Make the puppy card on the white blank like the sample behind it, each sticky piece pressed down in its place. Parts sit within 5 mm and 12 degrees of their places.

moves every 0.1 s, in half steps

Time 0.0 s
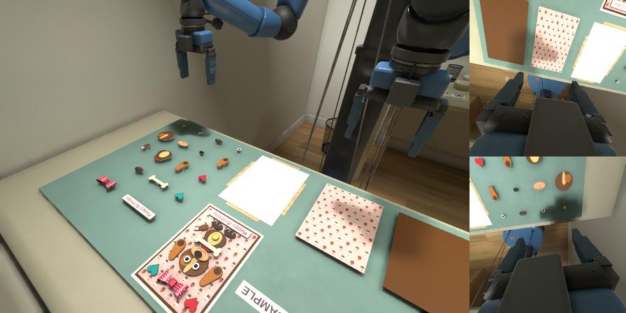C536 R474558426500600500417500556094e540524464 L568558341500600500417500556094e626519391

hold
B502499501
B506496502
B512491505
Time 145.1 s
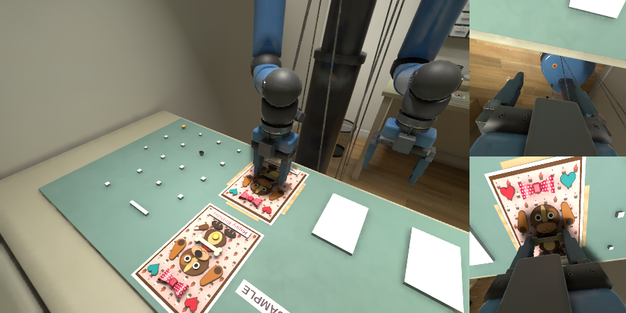C536 R525599364500600500420500559060e527553443 L599595364500600500420500560094e636550433

R501506502500502500500
R501508502
R500508500500500500510
R500504500500500500506
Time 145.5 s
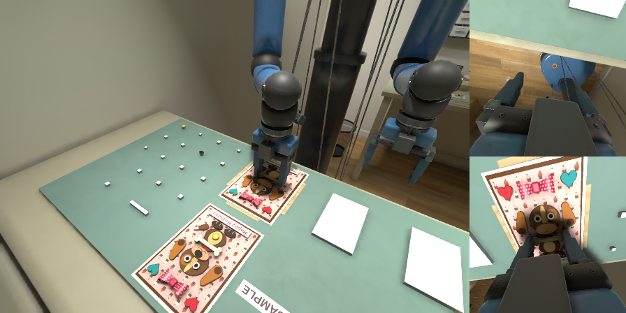C536 R525601364500600500420500560060e527553444 L599595364500600500420500560094e636550433

hold
hold
hold
hold
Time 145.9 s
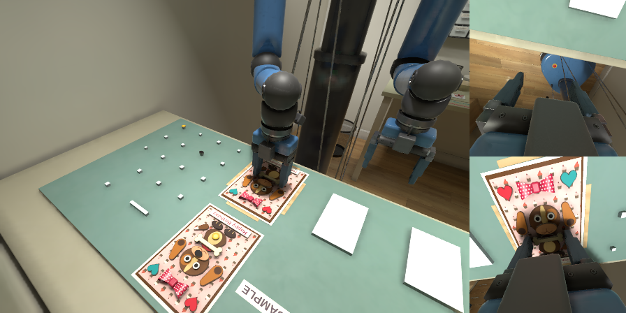C536 R525601364500600500420500560066e527553444 L599595364500600500420500560094e636550433

hold
R500494500
R504488499
R527488492498500494500
R551492484499500488500
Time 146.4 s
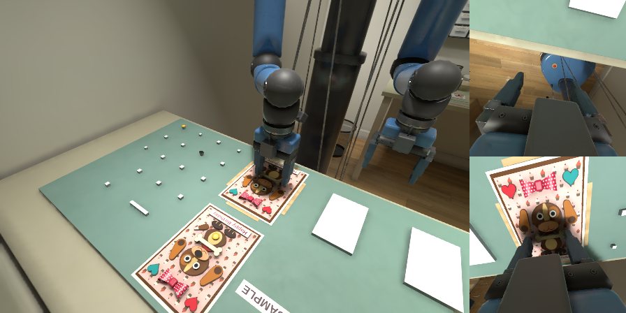C536 R528599364502600500420502560066e527553443 L599595364500600500420500560094e636550433

R551494484502500489500
R539496488501500492500
R521502494
R506506498
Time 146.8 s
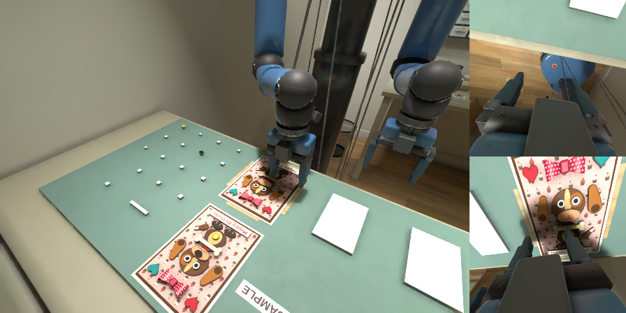C536 R536599361508600500420506560066e528552440 L599595363500600500420500560094e636550433

R500504500499500498500
R498502501
R499502498
hold
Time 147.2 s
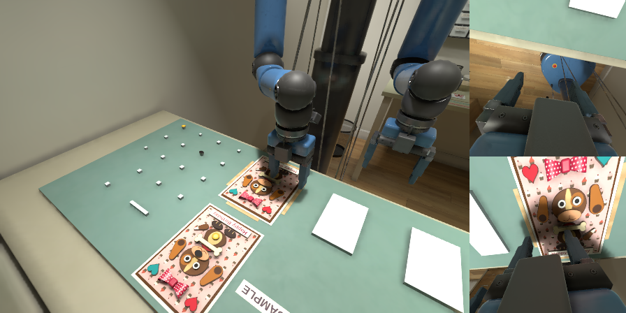C536 R536599361509600500420507560066e528552440 L599595364500600500420500560094e636550433

hold
hold
R500498500500500510500
R498492504501500517500
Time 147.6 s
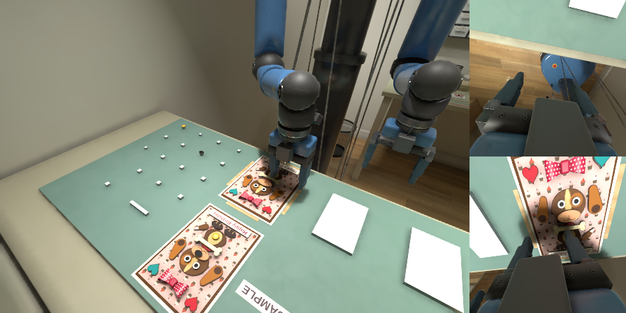C536 R536599361503600500420503560066e529552440 L599595364500600500420500560094e636550433

R487482513500498513500
R472478526501498504460
R454486542500500500500
R439496559
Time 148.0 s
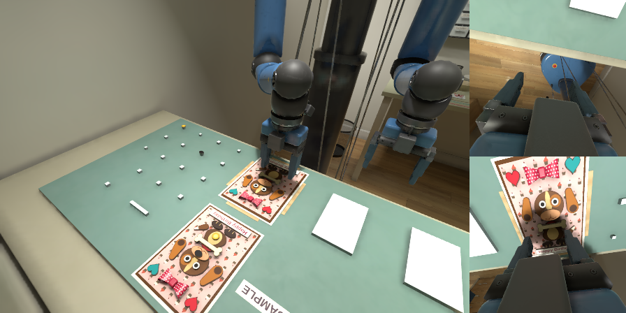C536 R528596368500600500420500560063e528553445 L599595363500600500420500560094e636550433

R425498573
R415500580
R412500582
R412500582
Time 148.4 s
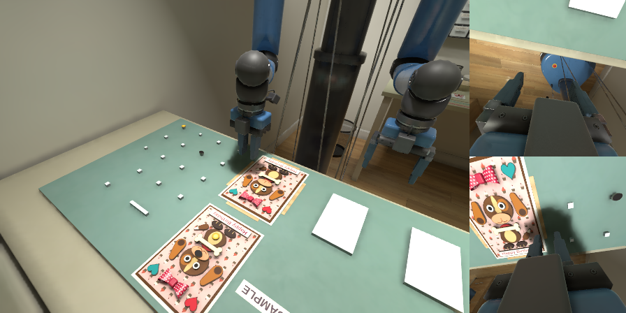C536 R512596383500600499420501560026e528554460 L599595364500600500420500560094e636550433

R410500584
R410500584
R410500584
R412502582
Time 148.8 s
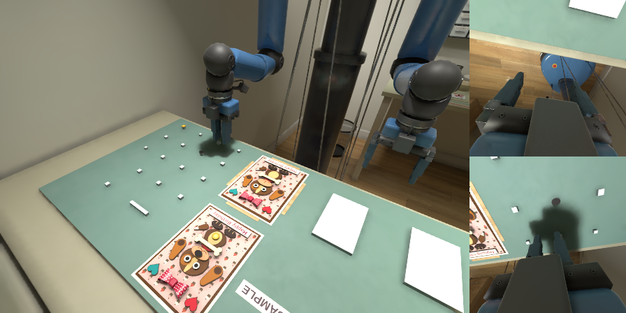C536 R490596404501600499420501560026e533554468 L599595364500600500420500560094e636550433

R412502582
R409500582
R409500582
R411500581
